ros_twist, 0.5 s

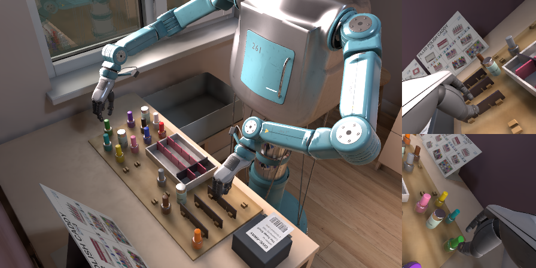R 537 -369 105, 5 1 -100, 92 39 5, 17, tips 15 24 125, 15 69 126, 7 43 74. L 428 152 69, 9 1 -100, -99 -12 -9, 7, tips 15 -31 125, 15 -63 126, 7 -43 74. Base. Camera 947 677 922, -49 -59 -64, -78 63 1

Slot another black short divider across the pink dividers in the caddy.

right_twist: {linear: {x: 0.000, y: 0.000, z: 0.000}, angular: {x: 0.00, y: 0.00, z: 0.00}}
right_gripper: {position: 0.016}
right_thumb: {thumb_x: 0.000, thumb_y: 0.000, thumb_z: 0.000}
right_index: {index_x: 0.000, index_y: 0.000, index_z: 0.000}
right_middle: {middle_x: 0.000, middle_y: 0.000, middle_z: 0.000}
left_twist: {linear: {x: 0.000, y: 0.002, z: -0.050}, angular: {x: 0.00, y: 0.00, z: 0.00}}
left_gripper: {position: 0.000}
left_thumb: {thumb_x: 0.000, thumb_y: -0.020, thumb_z: 0.000}
left_index: {index_x: 0.003, index_y: 0.018, index_z: 0.000}
left_middle: {middle_x: 0.000, middle_y: 0.000, middle_z: 0.000}
cmd_vel: {linear: {x: 0.000, y: 0.000}, angular: {z: 0.000}}
